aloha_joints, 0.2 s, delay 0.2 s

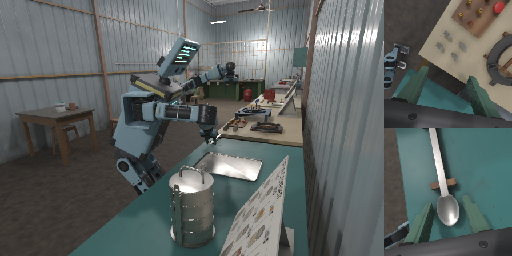R joints 114 7 -110 109 63 -48 39, 379 121 23, 13 47 -88, 97 -26 0, 46. L joints 146 64 -98 75 -82 112 -71, 496 508 319, 0 0 -100, 99 12 0, 62. Torso joints 414. Base. Camera 516 -1255 534, -19 94 -28, 98 18 -3
[2.551, 1.115, -1.713, 1.314, -1.431, 1.954, -1.243, 0.56, 1.992, 0.124, -1.916, 1.910, 1.097, -0.832, 0.674, 0.42, 0.414, 0.000, 0.000, 0.000]

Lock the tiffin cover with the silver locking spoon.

[2.551, 1.115, -1.713, 1.314, -1.431, 1.954, -1.243, 0.56, 1.992, 0.124, -1.916, 1.910, 1.097, -0.831, 0.674, 0.27, 0.414, 0.000, 0.000, 0.000]
